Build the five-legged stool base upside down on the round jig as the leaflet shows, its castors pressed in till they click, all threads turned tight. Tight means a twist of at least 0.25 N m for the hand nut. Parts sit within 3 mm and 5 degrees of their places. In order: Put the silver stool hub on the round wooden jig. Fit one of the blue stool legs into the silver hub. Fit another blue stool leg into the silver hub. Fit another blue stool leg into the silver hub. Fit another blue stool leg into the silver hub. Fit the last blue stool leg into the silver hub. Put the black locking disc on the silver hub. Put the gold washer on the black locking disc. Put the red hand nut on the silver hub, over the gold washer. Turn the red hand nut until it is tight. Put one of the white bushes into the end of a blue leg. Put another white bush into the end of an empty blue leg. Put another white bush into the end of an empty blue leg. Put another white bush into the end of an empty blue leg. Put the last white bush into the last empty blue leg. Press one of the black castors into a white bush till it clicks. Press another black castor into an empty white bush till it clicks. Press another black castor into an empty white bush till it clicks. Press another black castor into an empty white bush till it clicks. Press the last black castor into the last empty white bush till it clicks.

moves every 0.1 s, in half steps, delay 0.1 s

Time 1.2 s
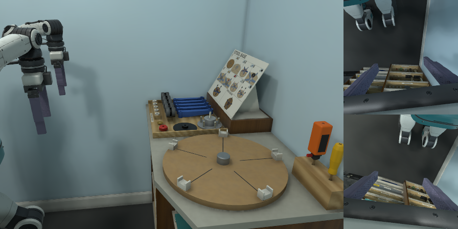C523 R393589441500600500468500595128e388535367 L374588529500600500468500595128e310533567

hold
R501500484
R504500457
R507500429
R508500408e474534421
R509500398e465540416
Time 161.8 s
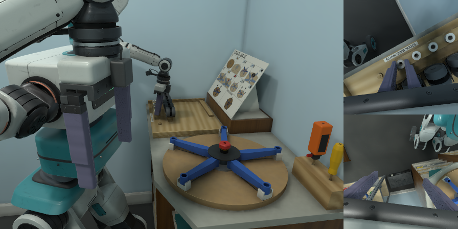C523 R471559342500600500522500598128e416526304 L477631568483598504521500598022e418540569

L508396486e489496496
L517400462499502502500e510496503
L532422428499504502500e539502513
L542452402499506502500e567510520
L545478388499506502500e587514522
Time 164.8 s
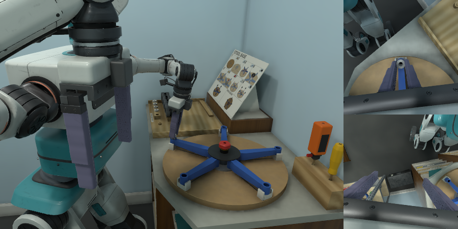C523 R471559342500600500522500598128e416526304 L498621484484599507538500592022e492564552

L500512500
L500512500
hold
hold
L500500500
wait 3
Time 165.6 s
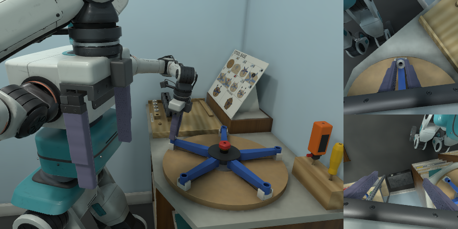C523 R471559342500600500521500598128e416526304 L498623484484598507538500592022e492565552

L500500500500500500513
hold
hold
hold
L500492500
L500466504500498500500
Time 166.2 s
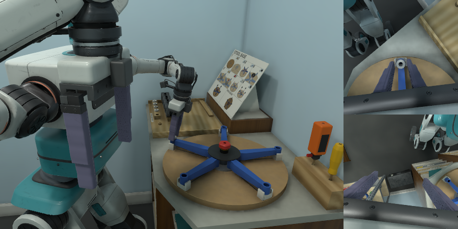C523 R471559342500600500522500598128e416526304 L498623484484598507538500592035e492565552

L501442519498496499500
L505438556499488497500
L508444587499480497500
L504458606499474497500
L500470613500470496500
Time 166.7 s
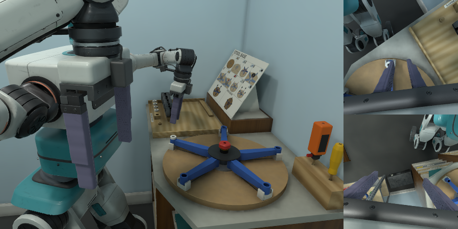C523 R471559342500600500521500598128e416526304 L499609498486599504527500596035e482558561

L497478615500466496500
L492480615500462496500
L485482616501460494500e371460516
L479482614502458492500e376470503
L475482612502458492500
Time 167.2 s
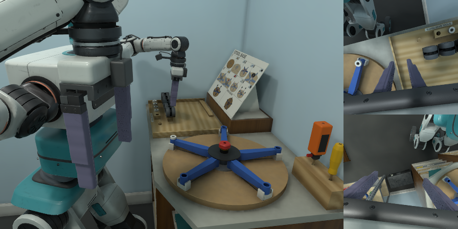C523 R471559342500600500521500598128e416526304 L497603530490600498492501600035e445545573

L468482613504458493500
L462484612504460493500
L457488609503462495500e417492476
L451496606505464496500e427498475
L447514601505468496500e432502473
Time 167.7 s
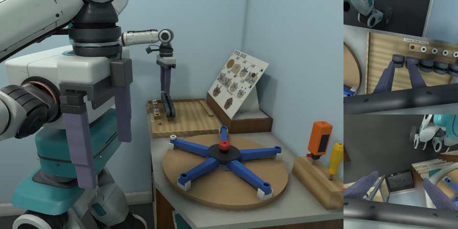C523 R471559342500600500522500598128e416526304 L485599564498600498452501587035e412540566

L449542590504474498500
L456568574504482498500
L472592546503490499500
L486602520503496499500
L497588505e502518504
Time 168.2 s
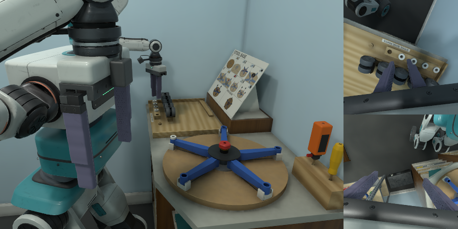C523 R471559342500600500521500598128e416526304 L475616580500600499439501579035e403542562

L500560500502500501500e506516506
L501528498
L501508498
L500500500
hold
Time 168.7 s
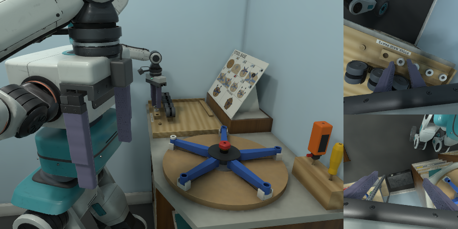C523 R471559342500600500521500598128e416526304 L475627581500600500439500579035e403544563

L500504500
L500516500
L501526498
L501528498
L500522500
hold
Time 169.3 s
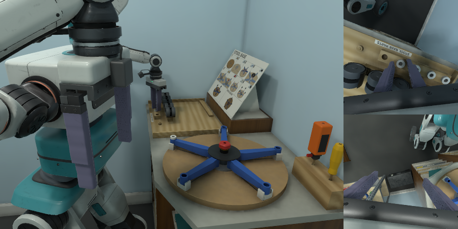C523 R471559342500600500522500598128e416526304 L475633580500600500439500579035e405545564

L500502500
hold
hold
L500500500500500500465
hold
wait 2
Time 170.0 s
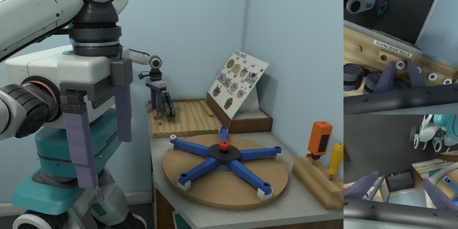C523 R471559342500600500521500598128e416526304 L475633581500600500439500579032e405545564

hold
hold
L500490500
L500460500
L504426498e488490493
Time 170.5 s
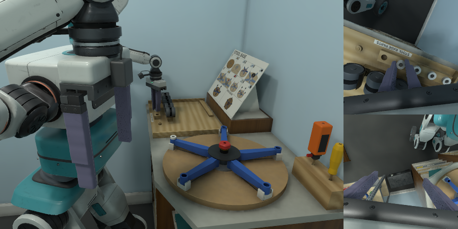C523 R471559342500600500521500598128e416526304 L475631581500600500439500579023e404545564

L514400487500502500500e499486497
L530392471500504500500e513484505
L555410451500508500500e542488519
L577438433499512502500e572494532
L591468421499516502500e590502535
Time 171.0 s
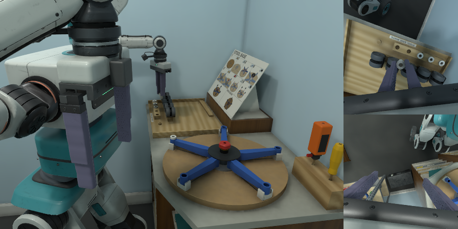C523 R471559342500600500521500598128e416526304 L487605571500600501443499582023e412541567

L596490416498518499500e604510531
L597504415498520499500
L599508416498520499500
L599510416500520500500
L597512415501522498500
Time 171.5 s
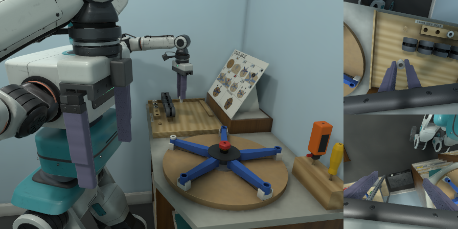C523 R471559342500600500521500598128e416526304 L511605550499600500458499591023e437544572

L596512416499522497500
L596510416499522497500
L596512416499520497500
L596516416501518498500
L595522418501516498500e606524438
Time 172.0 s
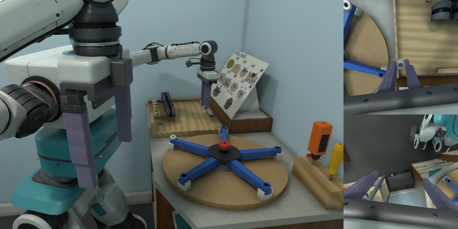C523 R471559342500600500521500598128e416526304 L540609524500600500479500598023e478556563

L585530427499514497500
L563538446499510497500
L538540469
L518524489499502497500
hold
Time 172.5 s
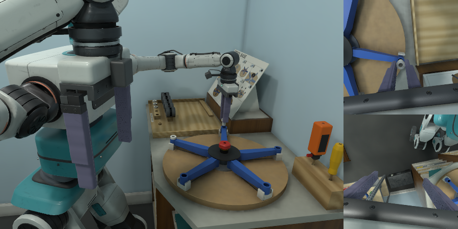C523 R471559342500600500522500598128e416526304 L555617511500600500486500599023e493560552

L499500502
hold
hold
L497504501501500503500
L497506501
L500510500
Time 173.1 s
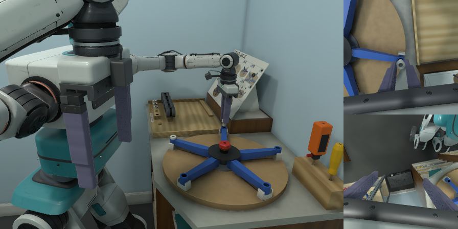C523 R471559342500600500521500598128e416526304 L555617511500600500487500599023e493560552

L500512500
L500512500
L500510500
L500510500
L500512500
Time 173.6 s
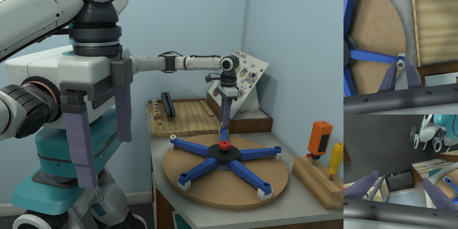C523 R471559342500600500522500598128e416526304 L555620511499600500487500599023e493561552

L499512502
L499510502
L500510500
L500510500
hold
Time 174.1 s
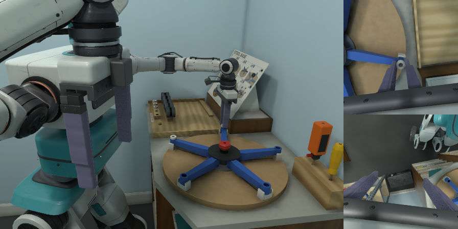C523 R471559342500600500522500598128e416526304 L555623511500600500487500599023e492562552

hold
L500502500500500500512
hold
hold
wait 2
L500500500
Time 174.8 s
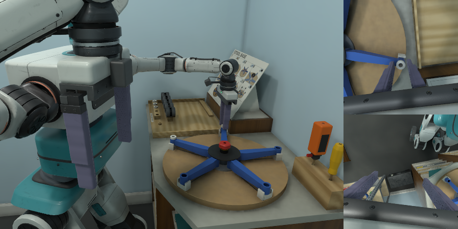C523 R471559342500600500521500598128e416526304 L555624511500600500487500599035e492562552

L499484502
L495454504
L479434520500498500500
L454432548500494500500
L434442568500490500500
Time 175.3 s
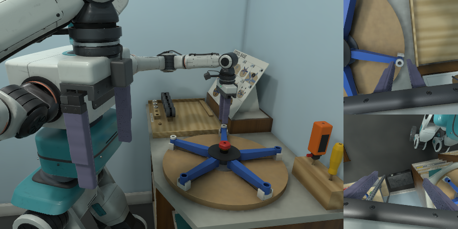C523 R471559342500600500522500598128e416526304 L553615513500600500486500599035e491560554

L424454577500488500500
L418464580499486502500
L417468582499484502500
L419470583499484502500
L417472582501482503500
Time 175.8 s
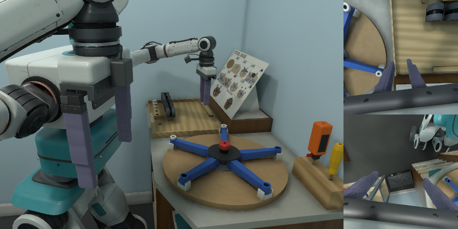C523 R471559342500600500521500598128e416526304 L530602536501600500472500596035e461550570

L416472583501482503500e400476519
L418472584499482502500
L419474583499482502500
L417474582501482503500
L417472582502482501500e403460484
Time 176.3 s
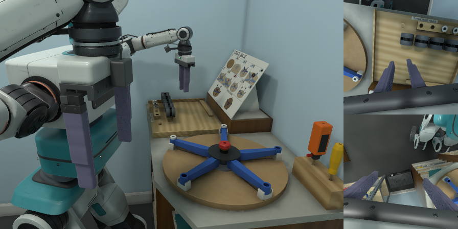C523 R471559342500600500521500598128e416526304 L509595557500600500458501591035e437545573

L419472583500484500500e408448475
L419474583500484500500e421444469
L419482583502484501500
L420502581502486501500
L426530578500490500500
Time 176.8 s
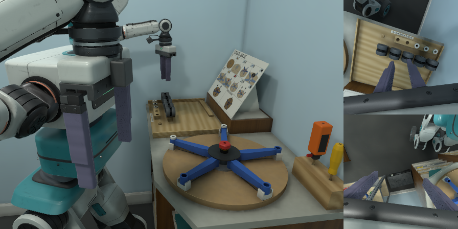C523 R471559342500600500521500598128e416526304 L486588580500600500444500583035e413534566

L443564560502492501500
L469596531
L489612512
L498616503
L501604498500500500500e507528508
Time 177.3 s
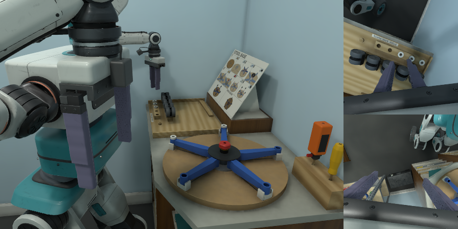C523 R471559342500600500521500598128e416526304 L473608593500600500439500579035e404538563

L501580498e509522508
L500550500e504516505
L500520500e503504502
Le500500500
hold
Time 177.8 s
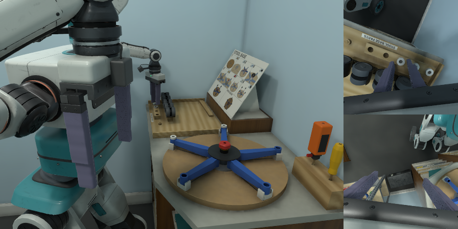C523 R471559342500600500521500598128e416526304 L473627593500600500439500579035e406542564

hold
L500516500
L500528500
L500530500502500501500
L500524500
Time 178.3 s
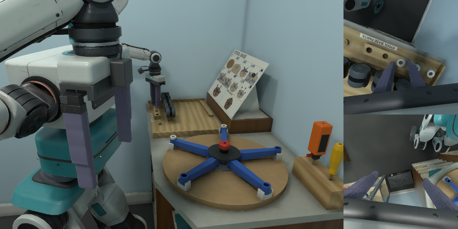C523 R471559342500600500521500598128e416526304 L473630593500600500439500579035e406543565

L500512500
hold
L500500500
hold
L500500500500500500465
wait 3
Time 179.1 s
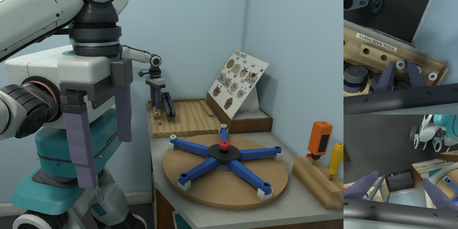C523 R471559342500600500522500598128e416526304 L473633593500600501439499579035e407544565

hold
hold
L500494500
L500466500
L502432497
L512406484
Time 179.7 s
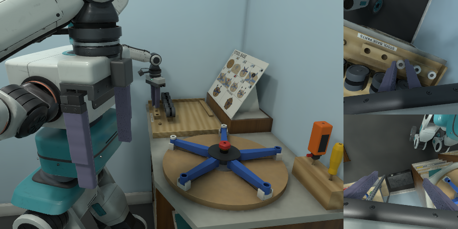C523 R471559342500600500522500598128e416526304 L474630593500600501439499579023e406543565

L524396465499504502500e501484498
L544414438497508501500
L563442414497510501500
L569468399499512502500
L569488390498514499500
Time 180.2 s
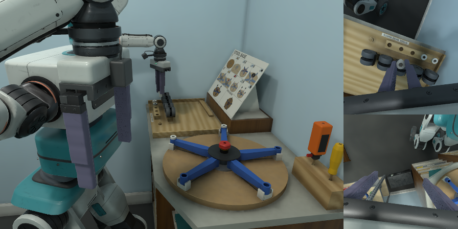C523 R471559342500600500522500598128e416526304 L483607580500600501443499582023e409538565

L564498387498516499500
L561504385498518499500
L557506383498520499500e585522521
L554506381498520499500e596532518
L548504380498520499500
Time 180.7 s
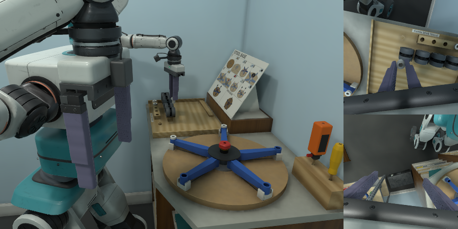C523 R471559342500600500522500598128e416526304 L500606549500600501457499590023e429540571

L542506377498522499500
L536506376497522501500
L532506375497522501500
L525506374498522499500
L522506372498522499500
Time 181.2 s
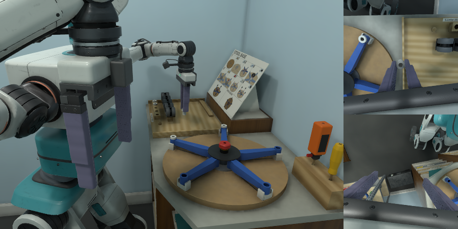C523 R471559342500600500521500598128e416526304 L512607511500600501478499598023e470553567

L516504371498522499500e623536429
L510504372500522500500e615528418
L504506371498520499500e604522405
L501506369498520499500e592502403
L493504370497520501500e580478400
